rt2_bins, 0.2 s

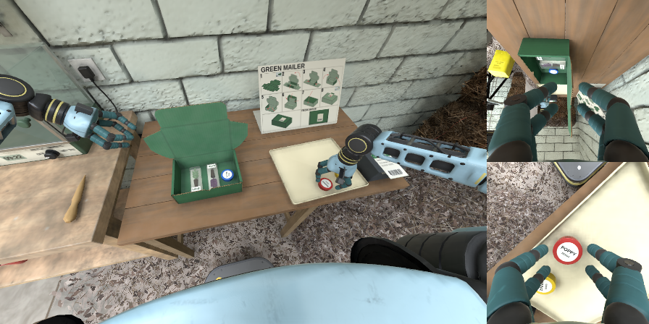R 359 -402 48, 0 0 -100, 63 78 0, 55, tips 18 -36 131, 19 36 131, -19 36 131, -19 -35 131. L 554 260 231, 2 -71 -71, 100 3 0, 30, tips 18 23 131, 19 -23 131, -19 -23 131, -19 23 131. Base. Head -12 54. Camera 125 -16 592, 57 -12 -81, -21 -98 0

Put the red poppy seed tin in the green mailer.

0 128 128 119 128 128 128 129 128 128 128 128 128 128 128 128 128 128 128 128 128 128 128 128 128 128 187 128 128 128 128 128 128 128 128 128 128 128 128 128 128 128 128 128
